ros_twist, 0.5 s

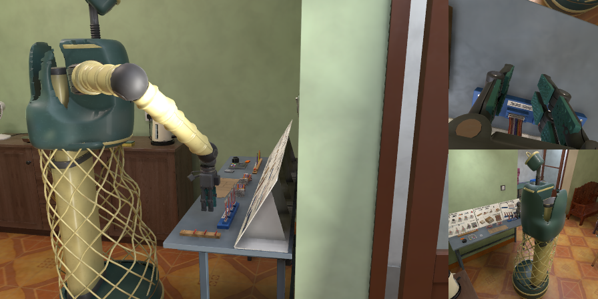R 590 -327 67, 0 1 -100, 16 99 1, 40. Base. Camera 745 -1822 675, -5 97 -24, 100 5 -2

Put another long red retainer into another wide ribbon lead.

twist: {linear: {x: -0.095, y: -0.211, z: -0.016}, angular: {x: 0.00, y: 0.00, z: 0.00}}
gripper: {position: 0.040}
cmd_vel: {linear: {x: 0.000, y: 0.000}, angular: {z: 0.000}}
